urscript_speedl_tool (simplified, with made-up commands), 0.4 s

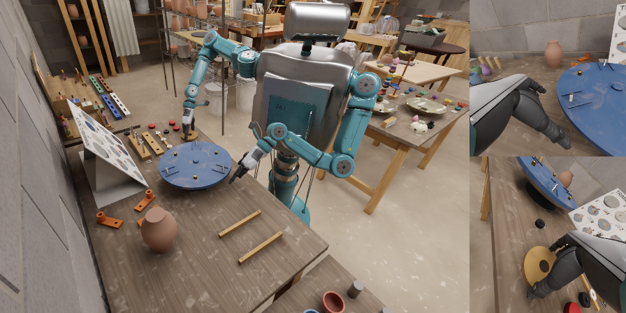R -220 691 1080, 0 100 0, -23 0 -97, 60, tips 15 -4 125, 15 97 126, 7 44 64. L 25 617 703, -54 82 18, 31 -1 95, 72, tips 15 12 123, 16 -106 124, 6 -44 74. Base. Camera 706, 2 61 79, 100 -3 0

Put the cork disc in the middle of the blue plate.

right: speedl(in_tool([0.001, 0.003, -0.017, 0.00, 0.00, 0.00]), a=5)
right: rq_move(136)
right: set_thumb([-0.002, 0.000, 0.001])
right: set_index([0.000, 0.000, 0.000])
right: set_middle([0.000, 0.003, -0.001])
left: speedl(in_tool([-0.012, -0.006, -0.013, -0.01, -0.04, 0.04]), a=5)
left: rq_move(64)
left: set_thumb([0.000, 0.000, 0.000])
left: set_index([0.000, 0.000, 0.000])
left: set_middle([0.000, 0.000, 0.000])
set_base([0.000, 0.000, 0.000])
